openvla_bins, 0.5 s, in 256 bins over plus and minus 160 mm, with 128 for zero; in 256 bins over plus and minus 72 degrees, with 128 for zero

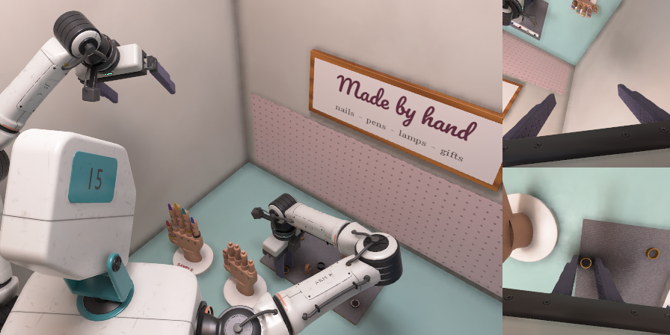R 98 292 1307, 6 73 68, 66 -54 52, 33. L -247 -171 1017, 19 22 96, -98 12 17, 128. Base. Camera 1930, -6 -73 -68

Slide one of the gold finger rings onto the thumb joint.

128 128 128 128 128 128 0 128 128 128 128 128 128 255 128 128 128
